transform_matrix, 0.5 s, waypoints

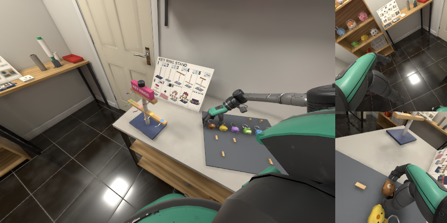R 362 -472 832, -22 13 -97, 54 84 -1, 58, tips 15 10 124, 23 83 125, 6 83 125, -10 40 66, -21 39 59. L 253 462 1277, 11 -17 -98, -82 -57 1, 96, tips 15 12 123, 21 -106 124, 4 -106 125, -13 -107 122, -28 -104 102. Base. Head -25 43. Camera 99 -35 1378, 63 -31 -72, -42 -91 2
right matrix: -0.815 0.536 -0.219 0.362 0.519 0.844 0.133 -0.472 0.256 -0.005 -0.967 0.832; gripper: 0.058; thumb: 0.015 0.010 0.124; index: 0.023 0.083 0.125; middle: 0.006 0.083 0.125; ring: -0.010 0.040 0.066; little: -0.021 0.039 0.059
left matrix: 0.560 -0.821 0.109 0.253 -0.804 -0.571 -0.169 0.462 0.201 0.007 -0.980 1.277; gripper: 0.096; thumb: 0.015 0.012 0.123; index: 0.021 -0.106 0.124; middle: 0.004 -0.106 0.125; ring: -0.013 -0.107 0.122; little: -0.028 -0.104 0.102
base: 0.000 0.000 0.000
head: -0.435 0.748

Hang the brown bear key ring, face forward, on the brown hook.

right matrix: -0.815 0.537 -0.219 0.361 0.520 0.844 0.131 -0.472 0.255 -0.007 -0.967 0.832; gripper: 0.038; thumb: 0.015 0.022 0.124; index: 0.023 0.072 0.125; middle: 0.006 0.072 0.125; ring: -0.010 0.040 0.065
left matrix: 0.563 -0.821 0.097 0.253 -0.802 -0.571 -0.176 0.462 0.200 0.021 -0.980 1.276
base: 0.000 0.001 0.000
head: -0.436 0.745
